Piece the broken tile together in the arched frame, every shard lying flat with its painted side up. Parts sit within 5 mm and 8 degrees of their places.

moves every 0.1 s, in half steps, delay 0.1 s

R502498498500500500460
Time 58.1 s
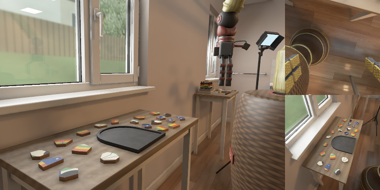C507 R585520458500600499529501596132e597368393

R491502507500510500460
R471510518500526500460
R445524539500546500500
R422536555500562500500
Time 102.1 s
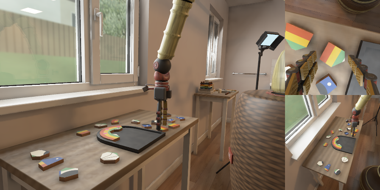C507 R519570471500600500470500405070e551408430

hold
R500500498
hold
hold
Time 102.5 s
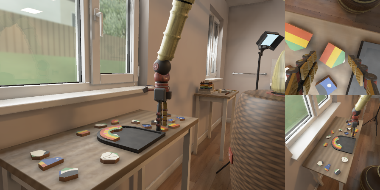C507 R519571471500600500470500405069e551408430

hold
hold
hold
hold
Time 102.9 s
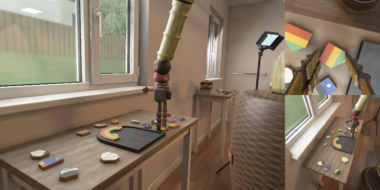C507 R519571471500600500470500405055e551408430

R502496498500500500494
hold
hold
R500482496500498500500
R499464494500492500500
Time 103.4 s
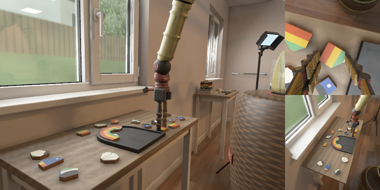C507 R519571471500600500470500405055e551408430

R493450487500476500500
R486450479500458500500
R473460466500432500500
R464472457500412500500
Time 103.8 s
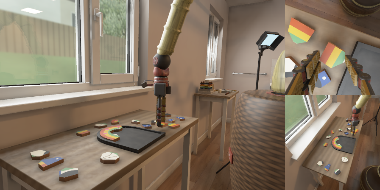C507 R518563469500600500485500401055e552403426

R458484451500400500500
R460492449500398500500
R460496449500398500500
R460496449500398500500
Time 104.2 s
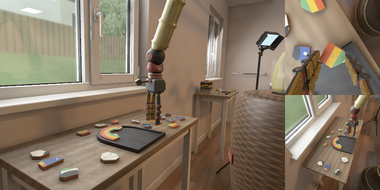C507 R510560460500600500549500413055e549400420

R460496451498396500500
R460496449498396500500
R460496451500398500500
R460496449500398500500
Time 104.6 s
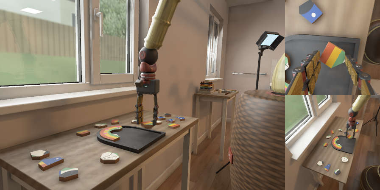C507 R500560449500600500597500475055e543400413

R460498449500398500500
R460498449498398500500
R460496451500398500500
R460496451500398500500
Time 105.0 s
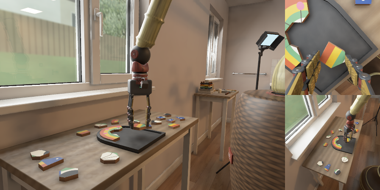C507 R493560440500600500593500537055e539400408

R460498451500398500500
R460500451498398500500
R464506459498406500500
R471512468498420502500
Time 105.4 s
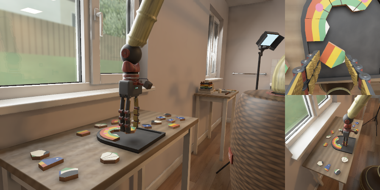C507 R484560429501600500538500592055e533402402

R482514477500440502500
R491510485500460502500
R497504492500480500500
hold
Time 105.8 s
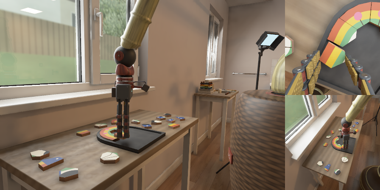C507 R480563425500600500503500600055e531404400

hold
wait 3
R502496502
hold
hold
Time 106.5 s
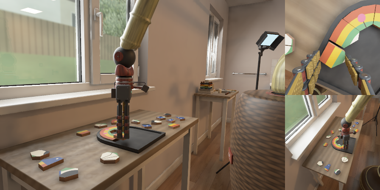C507 R480564425500600500500500600055e530404400

hold
R502504500
R502510500
R504516500
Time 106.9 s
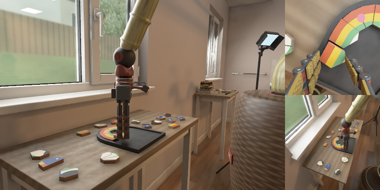C507 R480565425500600500500500600055e530405401

R502518500
R500516500
R496510500
R496502500
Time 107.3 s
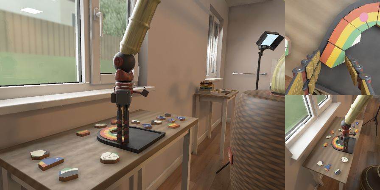C507 R480568425500600500500500600055e528407401

hold
hold
R502496500500500502510
R502498500500500500507
hold
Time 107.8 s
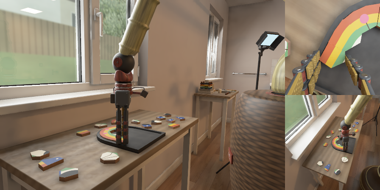C507 R479569425500600500500500600055e528408401

hold
hold
hold
R502482498500502502500
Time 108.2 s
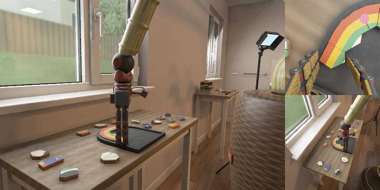C507 R479569425500600500500500600062e528408401

R501470492500506502514
R496460480500514500500
R495464462500524498500
R487476437500538500500
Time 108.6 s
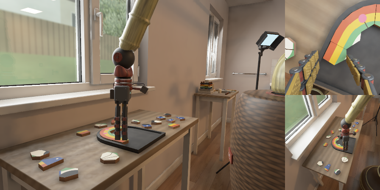C507 R479564423500600500507500600062e530405400

R481488417500550500500
R480498405498556500500
R480498407498558500500
R483504419498554502500
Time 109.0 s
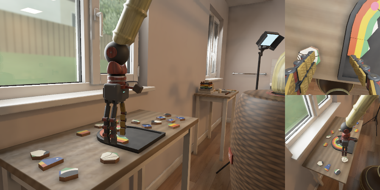C507 R475562406500600500540500592076e528402390

R486510435498546502500
R492512456498534500500
R496510474498524500500
R499504490
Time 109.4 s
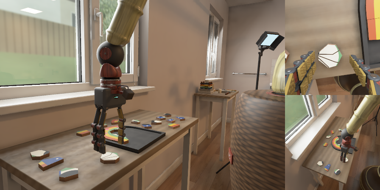C507 R471564394500600500566500575076e525404382

R504502496
hold
R504496500500500500500
hold
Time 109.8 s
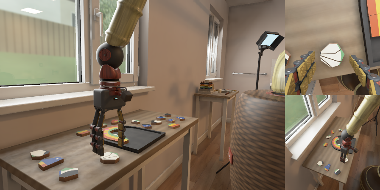C507 R472565393500600500568500574076e525404382

hold
hold
R502508502
R500520500
R502526500
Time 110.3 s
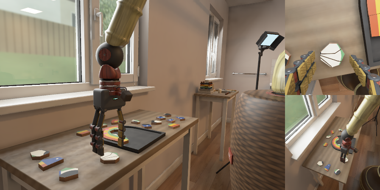C507 R472566393500600500568500574076e524405382

R500518500500498502500
R500510502
R502504502500500500480
R502502502
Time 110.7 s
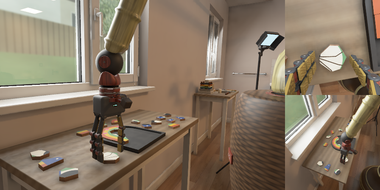C507 R471570393500600500567500574076e522407382

hold
hold
hold
hold
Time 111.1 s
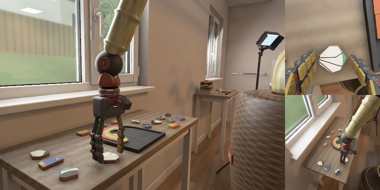C507 R471571393500600500567500574072e522408382

hold
hold
hold
R502498502500500500494
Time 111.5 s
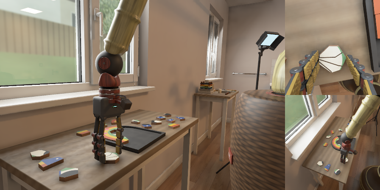C507 R471571393500600500567500574061e522408382

hold
hold
R502482502500496500500
R503466506500492500500
R502450520500478502500
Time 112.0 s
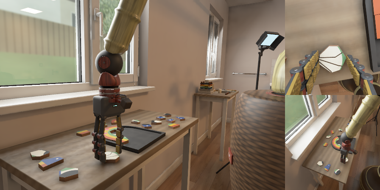C507 R471569393500600500566500575060e522408382

R505450536500460500500
R503460558500436500500
R504476576500416498500
R501488588500406500500
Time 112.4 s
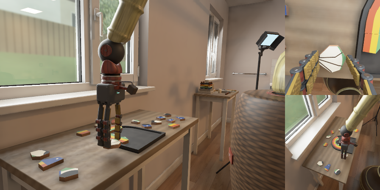C507 R472561401500600500538500593060e527402385

R502492590500404500500
R501496588502402500500
R503496586502402500500
R503496586502402500500
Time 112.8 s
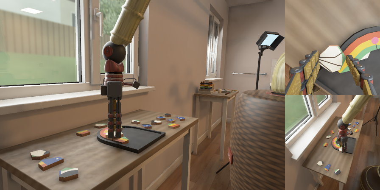C507 R471560419500600499472501596060e528403395

R503496586502402500500
R501496586502402502500
R501498584502404502500
R504506574502412500500
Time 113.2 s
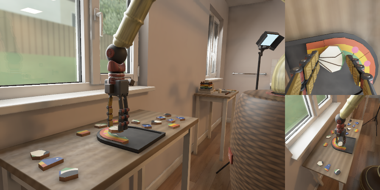C507 R471560439500600499413500550060e529407407

R503512560502424500500
R501514540502444500500
R500510524502462500500
R501504508502480502500
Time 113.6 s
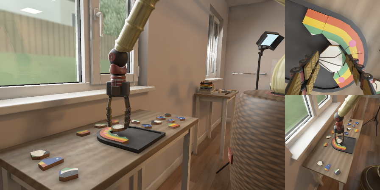C507 R471563448501600500401501513060e529411412

R502500500
hold
hold
hold
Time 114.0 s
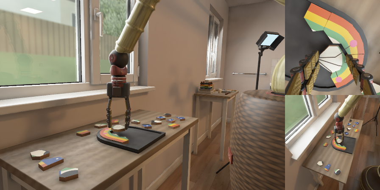C507 R471564449500600500400500507060e528412412

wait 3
R502496498
hold
hold
R500502498
R500508498
R500516498
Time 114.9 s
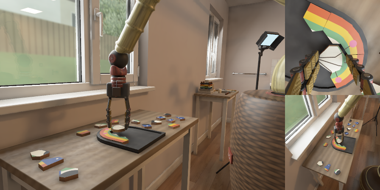C507 R471565448500600500400500507060e528413413

R500518498
R496512498
R492502499500502500500
R492496499
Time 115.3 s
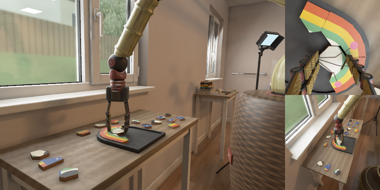C507 R470568448500600500400500507060e527415413

hold
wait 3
R502496498500500500510
R502496498500500500507
hold
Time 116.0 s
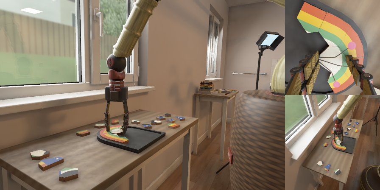C507 R470568448500600500400500508060e526415413

hold
hold
hold
hold
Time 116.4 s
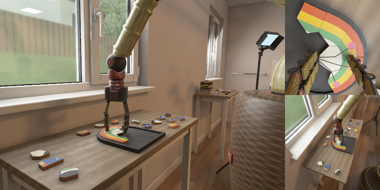C507 R470568448500600500400500508068e526415413

hold
R500484498500502500500
R496470494500506500500
R483458483500514500500
R469460466500522500500
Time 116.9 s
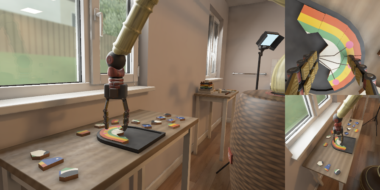C507 R469565448500600500401500511068e527414412

R443470445500536500500
R424486428500550500500
R413496417500558500500
R411498417500558502500
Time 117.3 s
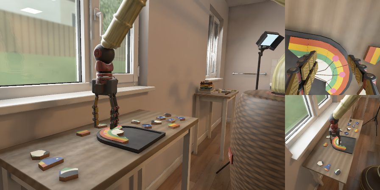C507 R454560434501600500409501542068e521414403

R413496419500558502500
R415496419498558502500
R415496419498558502500
R415496421498558502500
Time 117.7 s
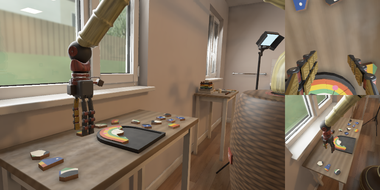C507 R438561420501600500430500571068e514418396

R415500421500558502500
R417506423500558502500
R428514432500554502500
R441516447498546502500
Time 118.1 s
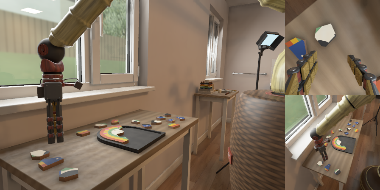C507 R421562403501600501463500593068e505427387

R461514465498534502500
R478510480498522502500
R491502491500512502500
R500498498
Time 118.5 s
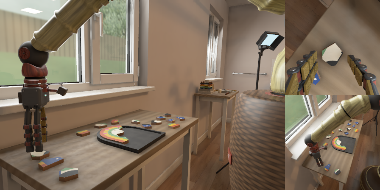C507 R413565396501600500485500599068e500435382

hold
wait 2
R502496502
hold
R504494504
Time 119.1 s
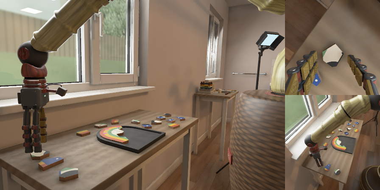C507 R413565396500600500485500599068e500435382

R504494506
hold
hold
hold
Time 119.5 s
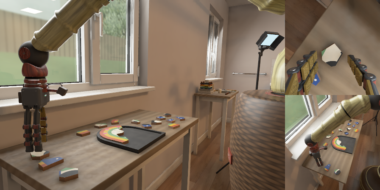C507 R413565397500600500485500599068e500435382

R502508500
R502520502
R502526502
R502520502
R502510502
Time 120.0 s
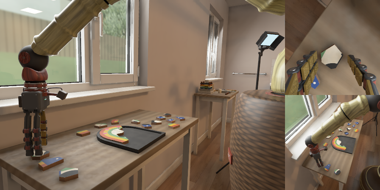C507 R413569397500600500485500599068e499438382

R504504500498500500480
R504500502
hold
R502498502
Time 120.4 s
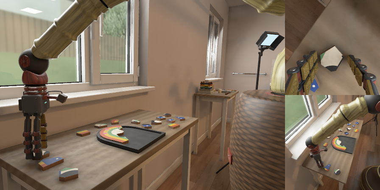C507 R413571397500600500485500599068e499439383

R502498500
hold
hold
hold
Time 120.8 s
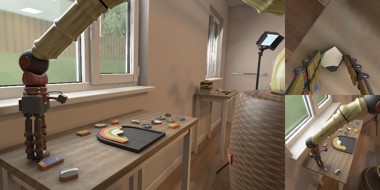C507 R413571397500600500485500599053e499440383

hold
R502496502500500502494
hold
hold
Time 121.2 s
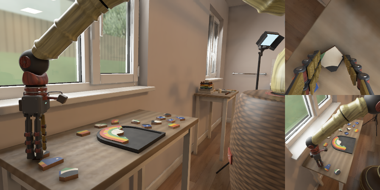C507 R413571397500600500485500599052e499439383

R504496500
R504494500
R506480501
R510464505
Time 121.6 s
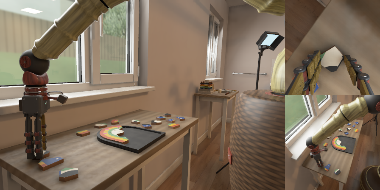C507 R413571397500600500485500599052e499439383

R523450516500502500500
R544448526
R572456544500504498500
R595466558500506498500
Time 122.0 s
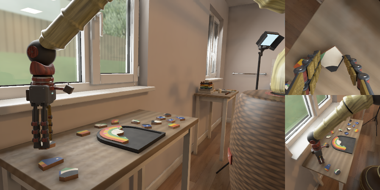C507 R419563400499600500486500599052e503431384

R606480567500508498500
R608490567500508500500
R606496567500506498500
R606498567500506498500
